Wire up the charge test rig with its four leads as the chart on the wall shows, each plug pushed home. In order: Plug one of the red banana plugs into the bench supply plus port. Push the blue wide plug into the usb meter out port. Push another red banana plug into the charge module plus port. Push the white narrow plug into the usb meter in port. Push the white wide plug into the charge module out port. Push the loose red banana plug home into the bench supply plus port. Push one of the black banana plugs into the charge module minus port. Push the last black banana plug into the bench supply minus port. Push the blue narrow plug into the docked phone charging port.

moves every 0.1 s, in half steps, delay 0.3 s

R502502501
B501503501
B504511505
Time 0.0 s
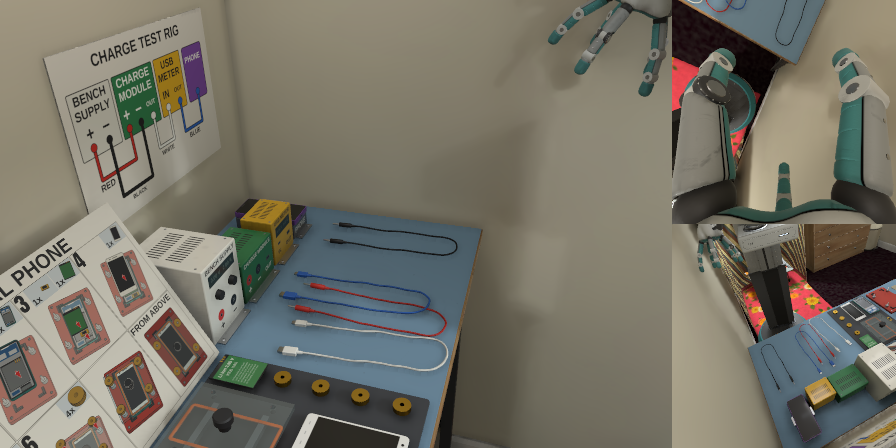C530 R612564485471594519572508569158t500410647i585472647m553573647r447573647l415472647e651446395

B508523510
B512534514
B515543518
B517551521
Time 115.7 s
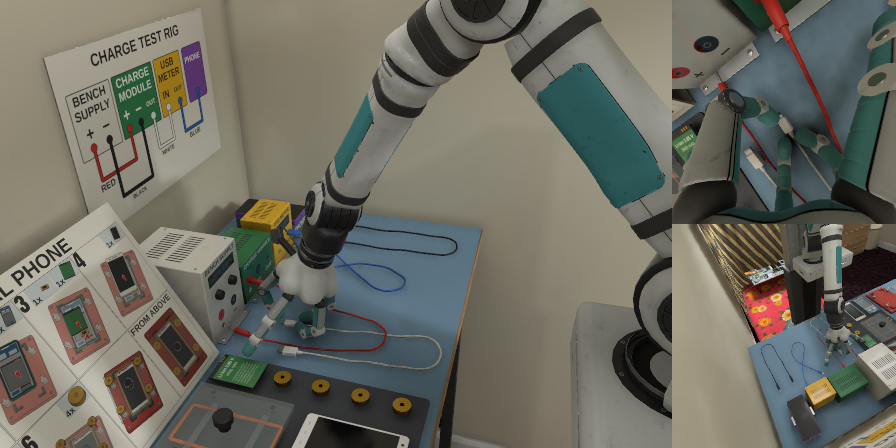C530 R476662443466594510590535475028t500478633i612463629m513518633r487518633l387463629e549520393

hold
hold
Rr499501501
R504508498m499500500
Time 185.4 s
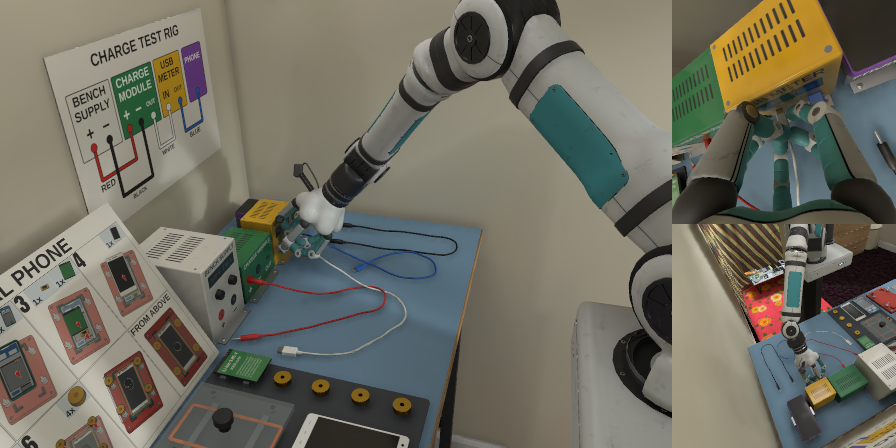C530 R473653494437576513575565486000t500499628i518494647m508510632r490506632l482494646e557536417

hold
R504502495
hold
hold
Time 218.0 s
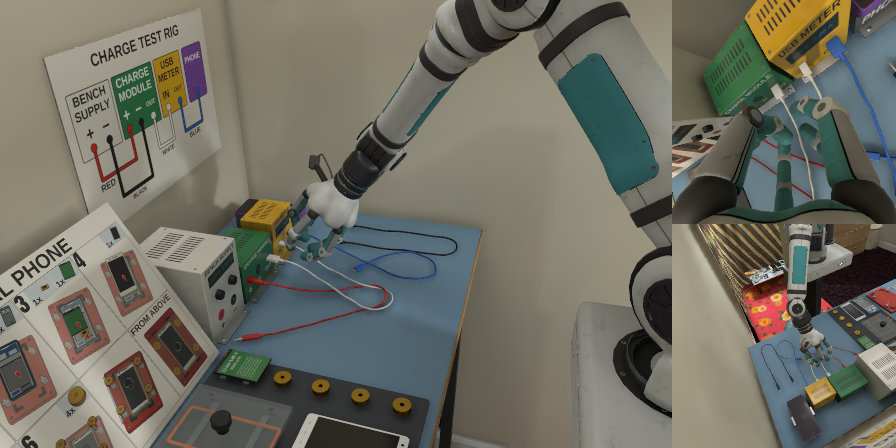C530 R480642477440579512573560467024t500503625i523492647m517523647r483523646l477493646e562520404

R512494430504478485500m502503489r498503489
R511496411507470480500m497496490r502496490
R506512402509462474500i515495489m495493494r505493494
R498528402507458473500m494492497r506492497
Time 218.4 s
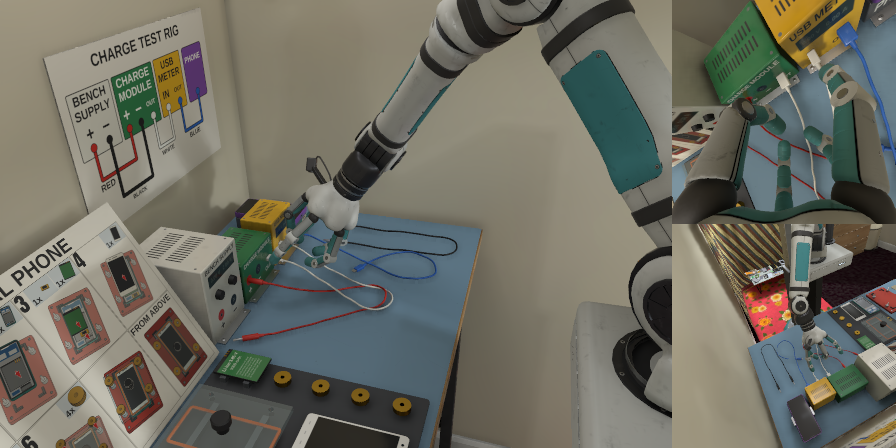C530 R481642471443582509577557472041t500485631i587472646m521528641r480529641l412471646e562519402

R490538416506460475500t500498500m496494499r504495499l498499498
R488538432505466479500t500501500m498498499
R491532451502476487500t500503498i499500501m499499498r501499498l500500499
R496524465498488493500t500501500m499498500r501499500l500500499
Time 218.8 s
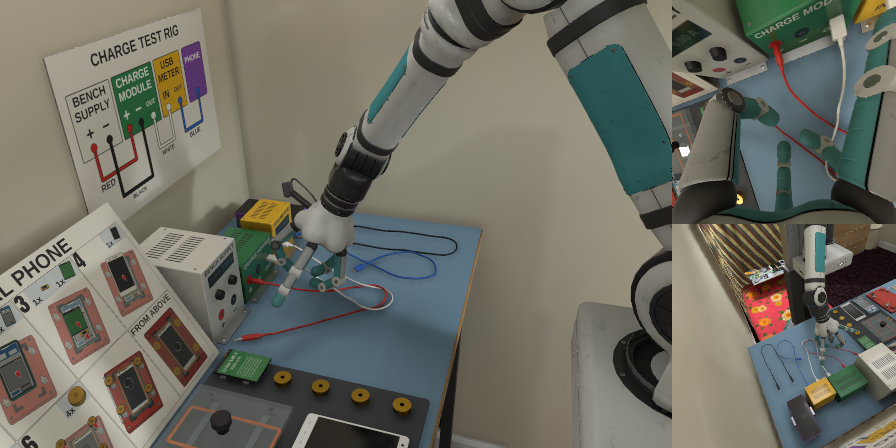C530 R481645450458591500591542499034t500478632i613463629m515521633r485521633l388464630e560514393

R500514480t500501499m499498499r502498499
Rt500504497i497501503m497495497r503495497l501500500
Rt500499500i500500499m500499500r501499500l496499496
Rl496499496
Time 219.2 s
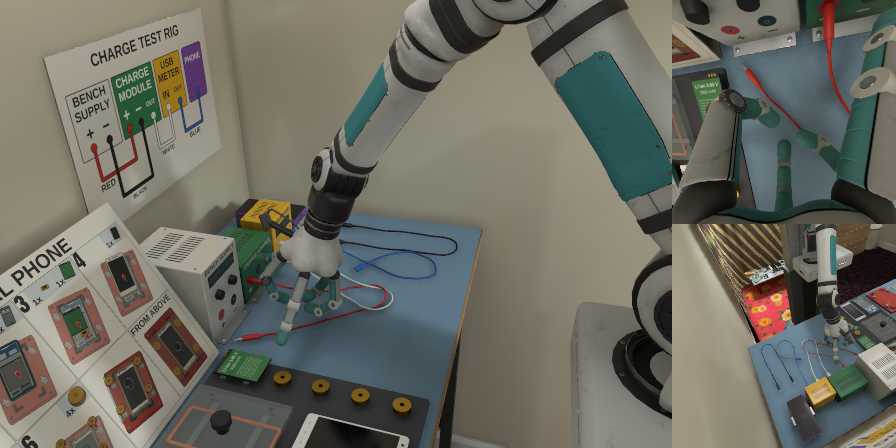C530 R479652441467594496593533514029t500479632i613463629m514519632r486519632l390464632e555516392

Rt500497502m501502502r499501502l496499496
Ri504499496
R504500501i504499496
hold
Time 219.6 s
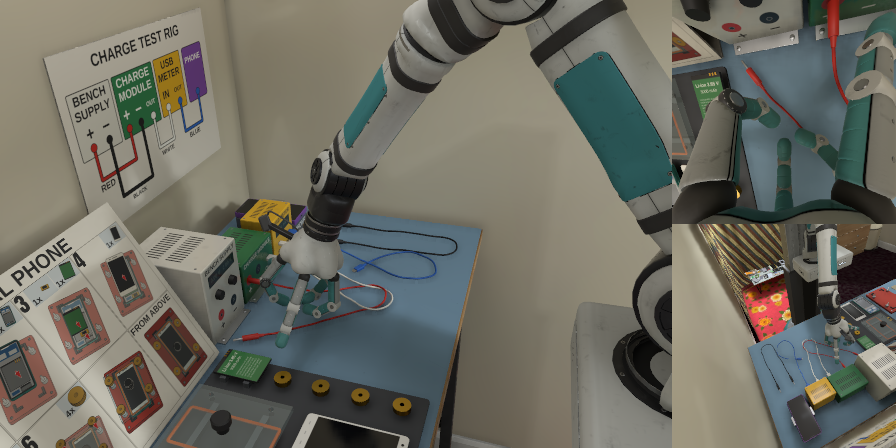C530 R479652440467594495593534513026t500479631i609464632m513517632r488517632l392465634e555516392

R504500501
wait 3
R506520502499498502500
R508540503
R508544503
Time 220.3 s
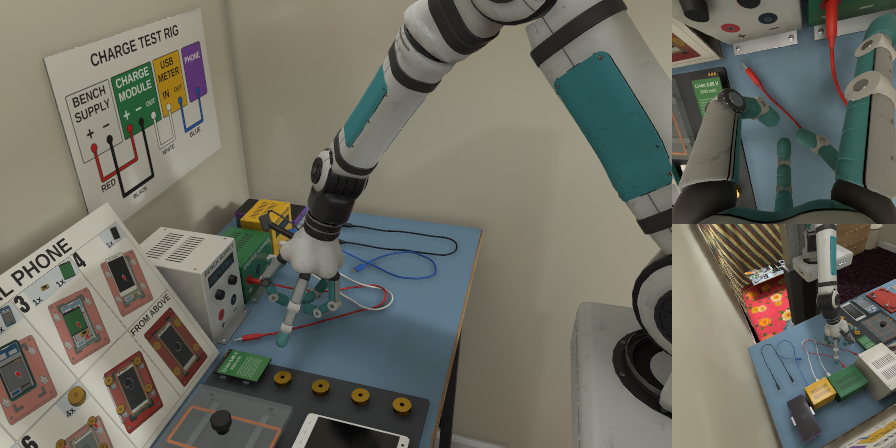C530 R479652441467594495593534513028t500478632i610464632m513518632r487518632l393465634e555516392

R509536502
R507526500
R504518498
R504510498
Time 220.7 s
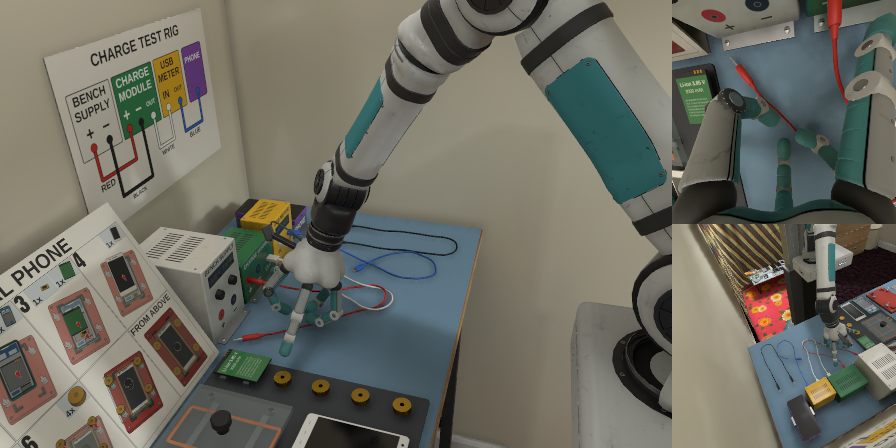C530 R479658441466594494593534514028t500478632i610464632m513518632r487518633l393465634e552519395

hold
hold
R503502500
hold
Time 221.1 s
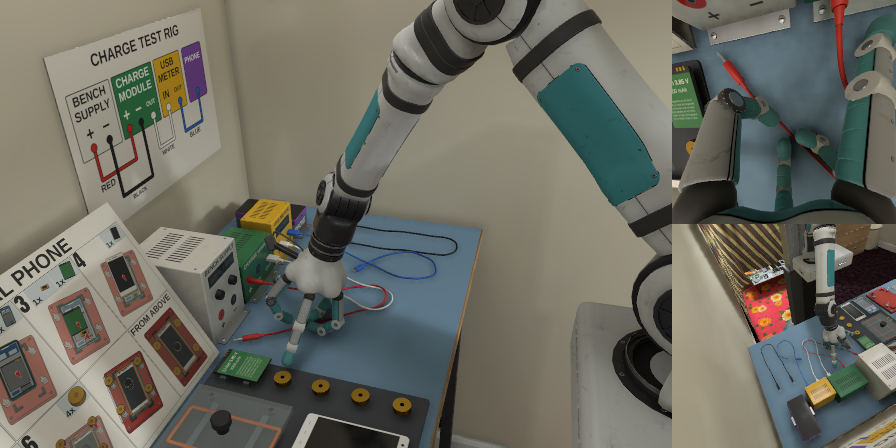C530 R480662441466594494593534514028t500478632i610464632m513518632r487518633l393465634e551521397

R504504498
R504506498
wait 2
Rm501501501
Rr500501501
Rm501501502
Rr500502501
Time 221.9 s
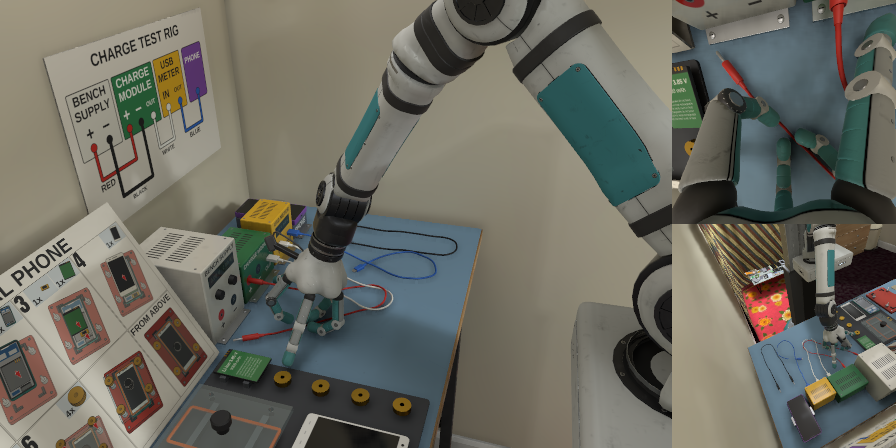C530 R480662442467594495593534514027t500478632i610464632m513517632r487517632l393465634e551521397

Rt500501500i503499497m500500501r501500500l494498495
R503508500t500504500m497497500r503496500
Rm497496500
Rt500504500
Rt500504501m497496500r503496500
R501506496t500504500m497496500r503496500
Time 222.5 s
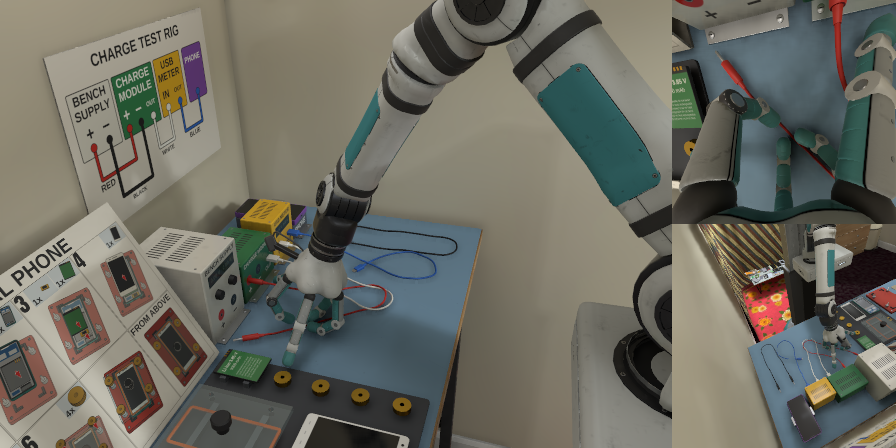C530 R480662442467594495593534514023t500481632i609464632m512516633r488515633l390464632e551522397

Rt500504500m497496500r503496500
Rt500505500m497496500r503496500
Rt500505500m497497500r503496500
R504504498t500505500m497497500r503496500
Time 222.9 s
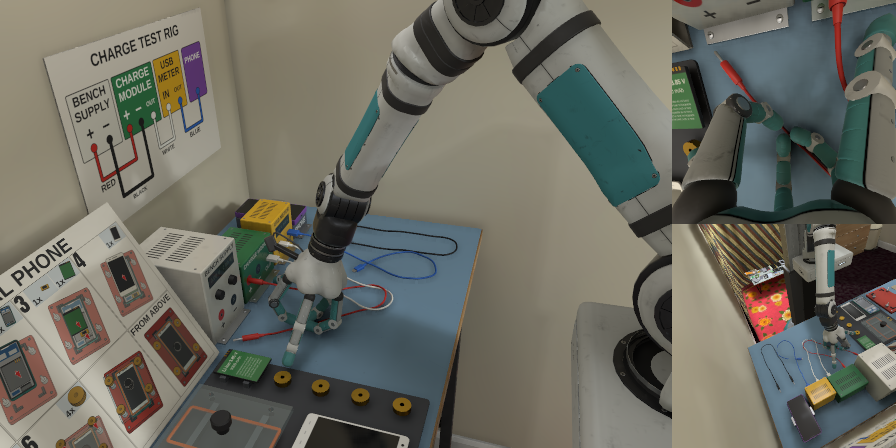C530 R480663442467594495593534514013t500485632i609464632m509511632r491511633l389464631e551522397

Rt500505500m496497500r504496500
Rt500505500m496496500r505495502
Rt500505500m495496501r505495501
Rt500505500m494495501r502500499
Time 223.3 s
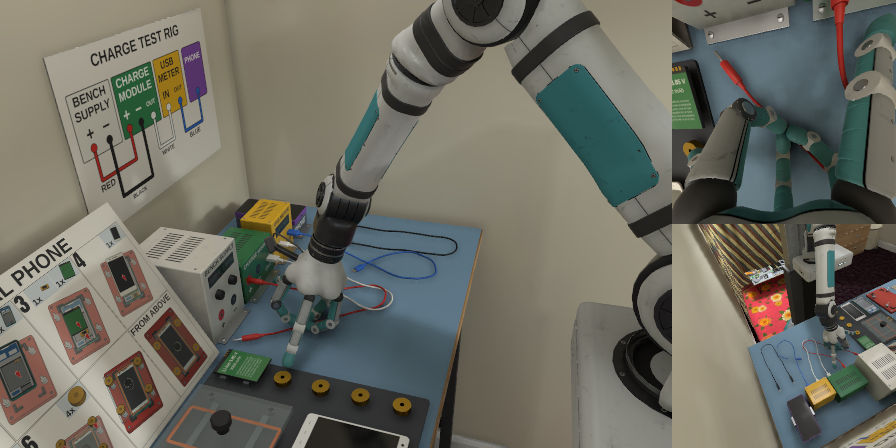C530 R480663442467594495593534514003t500491632i609464632m507508633r494507633l389464631e551522397

R501508498t500506499m493495499r501501497
Rt500503497m495497497r505497498
R501510496t500506494i501500499m495494496r508494496l501500500
Rt500509491i498501501m493491493r510491493l504501503
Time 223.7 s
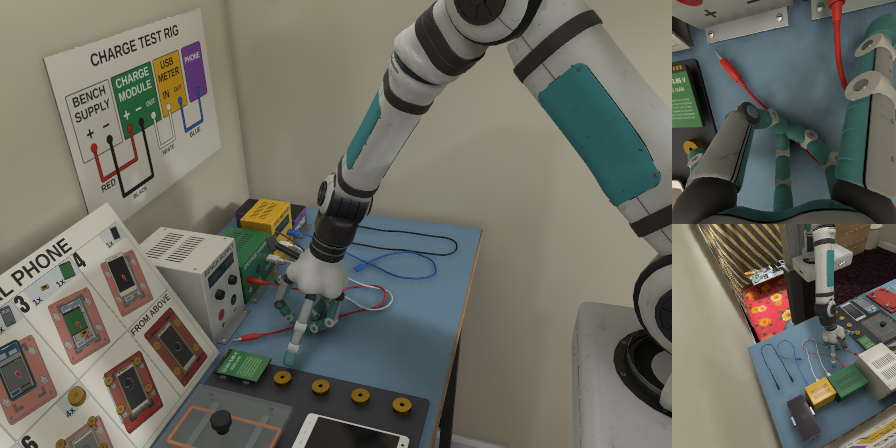C530 R480662442466594495593534514000t500494635i609464632m506506636r494505636l389464631e551522397

Rt500512489i495501504m491490491r511490491l506502505
Ri495501504l505502504
Rt500511490i496501503l503501503
Rl502500501
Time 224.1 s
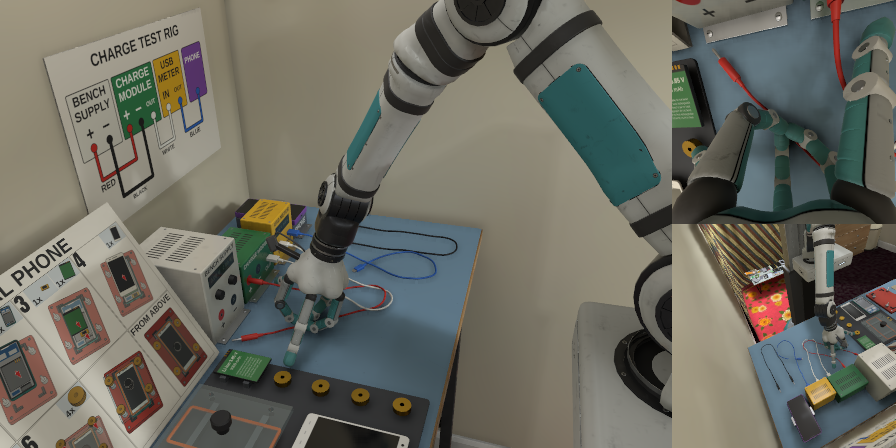C530 R481663442466594495593534514000t500494634i606466635m506504635r494504636l394465635e551522397

Ri498501501l501500500
Rl502500501
Rl505502503
Rl506502503
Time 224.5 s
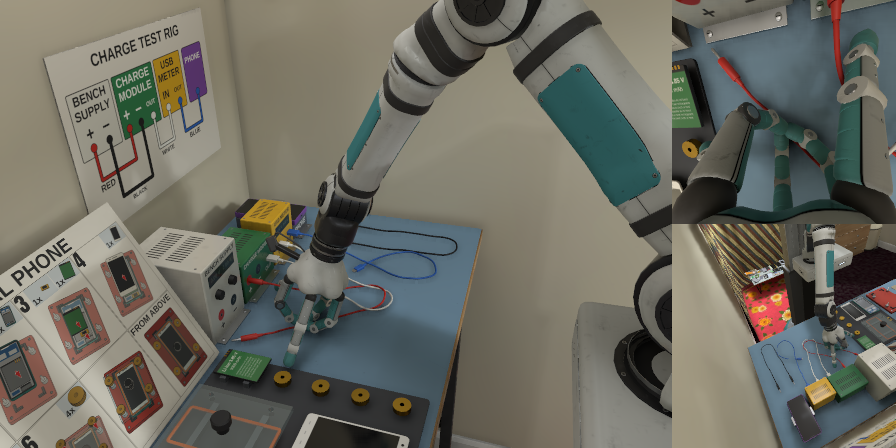C530 R480663442466594495593534514000t500494634i600467640m506504635r494503635l400467640e551522397

Rl505502503
Ri504499497l504501502
Rl504502502
hold
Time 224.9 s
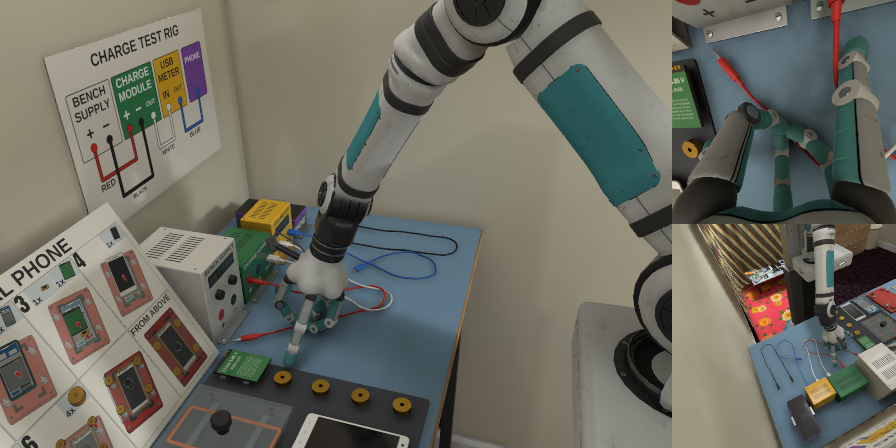C530 R480663442466594495593534514000t500494634i596469643m506504635r494503635l405469642e551522397

R500506497l503501501
R500498497l502500501
R500492497
R501484496
R505480496
hold
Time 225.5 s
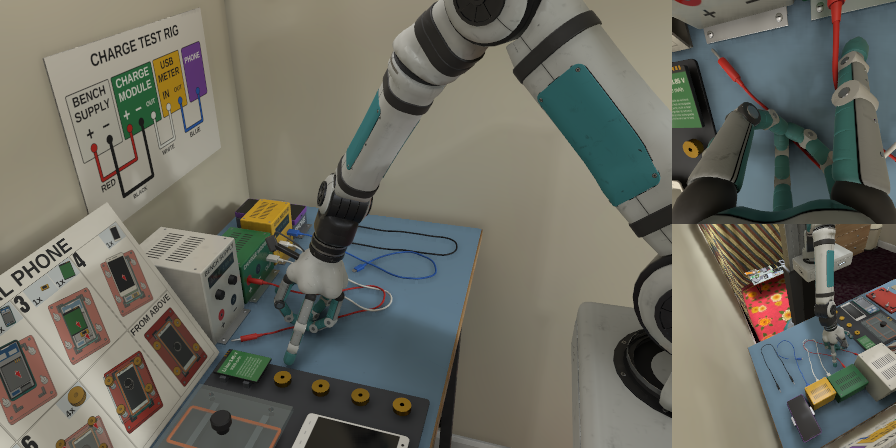C530 R480662442466594495593534514000t500494634i595469643m506504635r494503636l410471645e551522397

hold
hold
hold
hold
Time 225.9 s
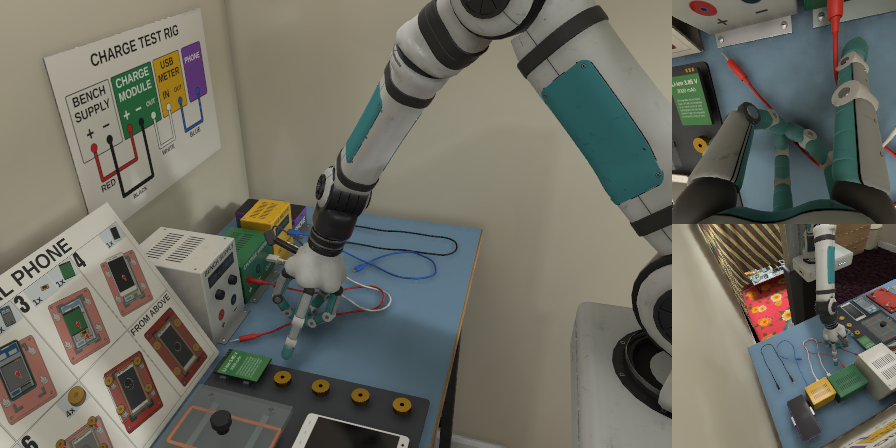C530 R480659441466594495593534514000t500494634i595469643m506504636r494503636l410471645e552520396

hold
R507492500
R513484500
R524480501500502500500
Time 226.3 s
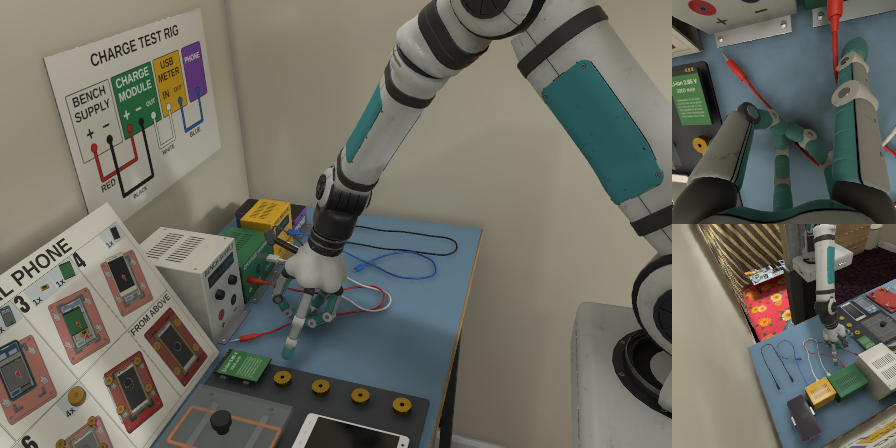C530 R480659441466594495593534514000t500494634i595469643m506504636r494503636l411471645e552520396

R539484501500504500500
R549490504500506500500
R558498506500506500500
R561502505500506500500
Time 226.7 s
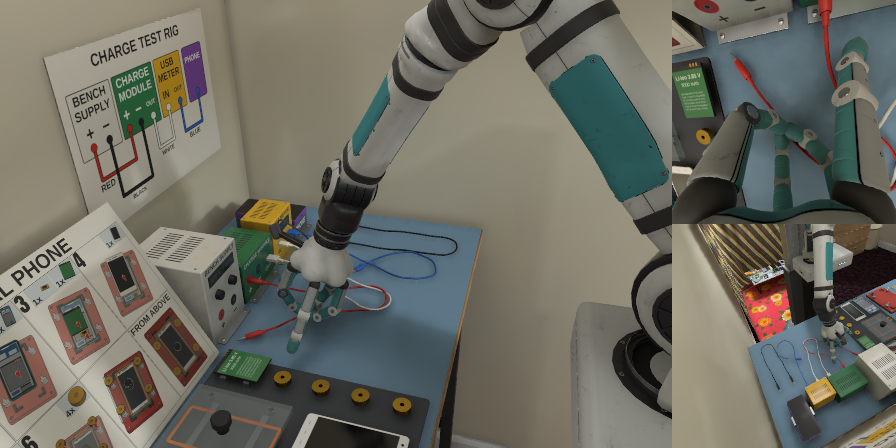C530 R483656442466594495593534513000t500494634i595469643m506504636r494503636l411471645e554518394

R562506504500508500500
R558510503500508500500
R552516504500506500500
R542518504
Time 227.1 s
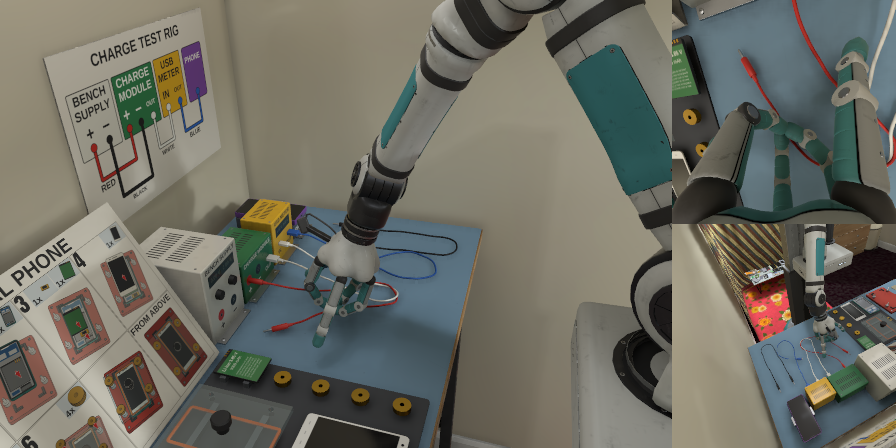C530 R495655443466594497594534508000t500494634i595469643m506504636r494503636l411471645e560514394

R530516500500502500500
R518510499
hold
hold
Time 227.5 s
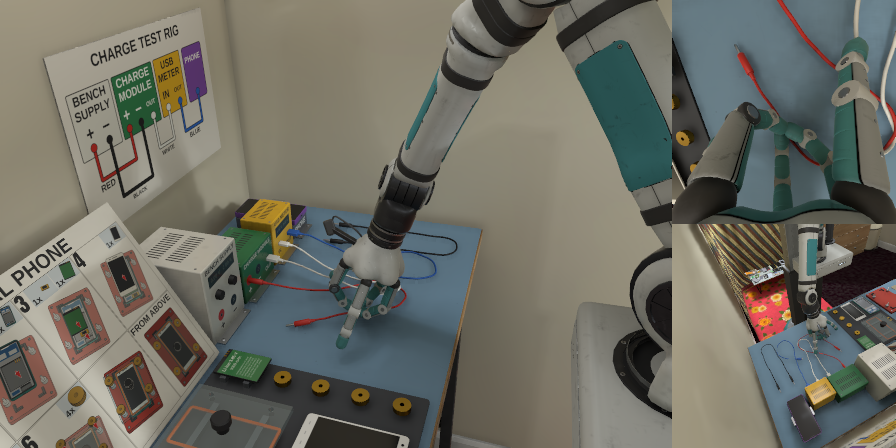C530 R505658444466594498594534505000t500494634i595469643m506504636r494503636l411471645e564513395

hold
hold
hold
hold
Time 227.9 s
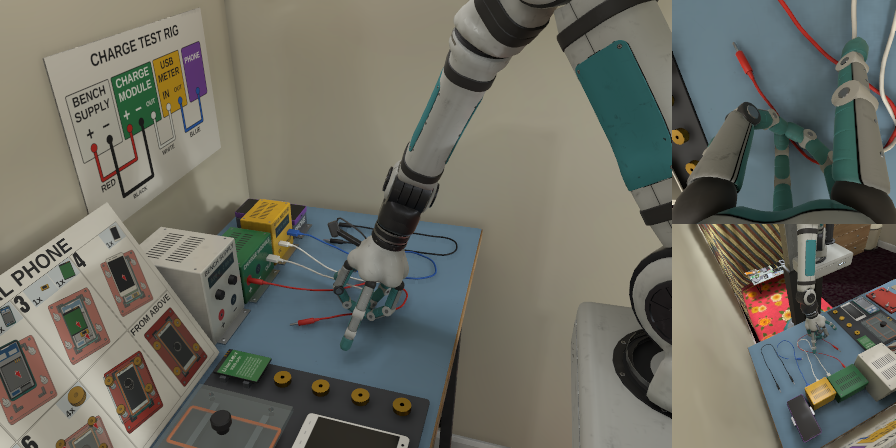C530 R506659444466594499594534504000t500494634i595469643m506504636r494503636l411471645e565513395

hold
hold
hold
R504510498i504498497r510491491
R504518498t500505493i507497495m495497494r506497494l494498497
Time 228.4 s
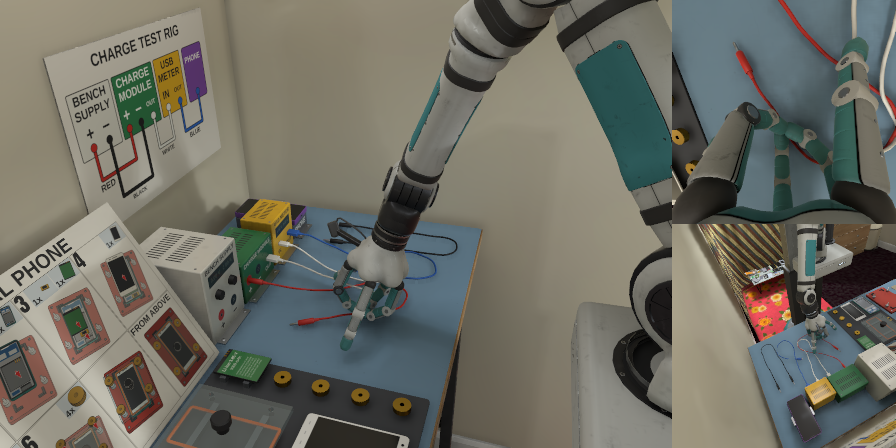C530 R506659444466594499594534504000t500494634i595469643m506504636r494503636l411471645e564513395

R504516498t500492497i513496491m503508497r498508496l487496492
Rt500484500i518494486m509516501r492516500l482495489
Rt500484501m508515500r492516500l484495489
Rt500490501i509497492m506509500r494510500l488496490
Rm502503498
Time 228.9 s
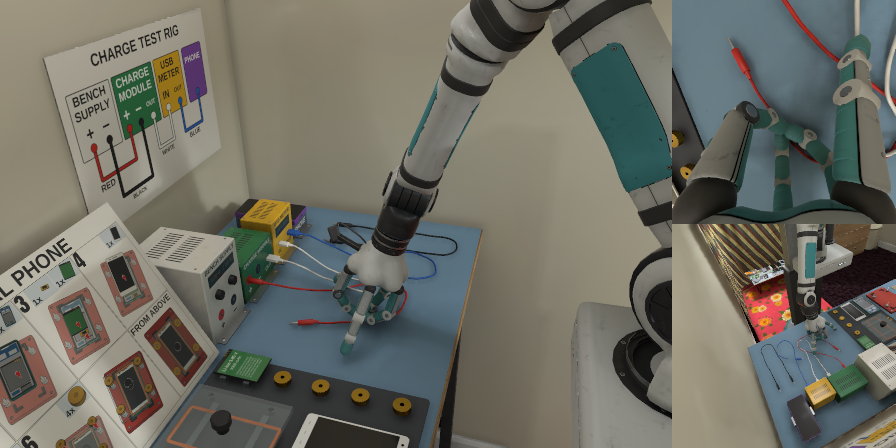C530 R506661444466594499594534504000t500493633i598468641m506505634r494504634l406469643e564515397

Rt500499499
Rr500500499l496499496
Rl496499496
R504498498
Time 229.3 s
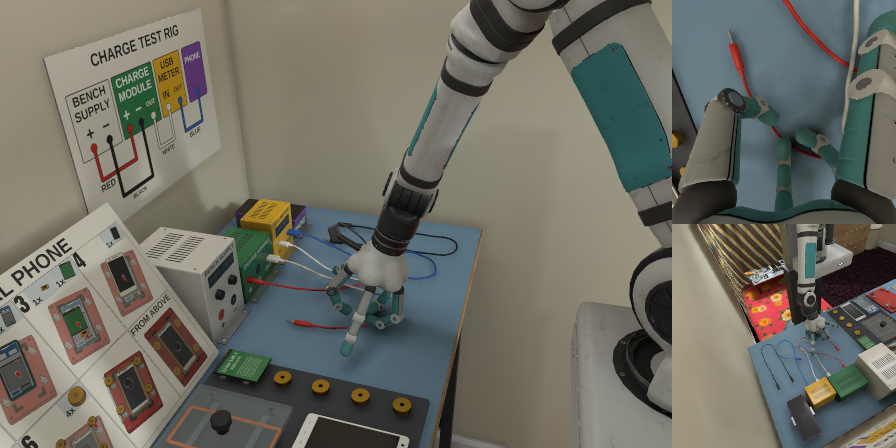C530 R506661444466594499594534504030t500477633i611464631m513518633r487519633l391465633e564515397

R497482498
R488466496500502500500
R465462494500506500500
R442468494499508502500
R429482492499508502500
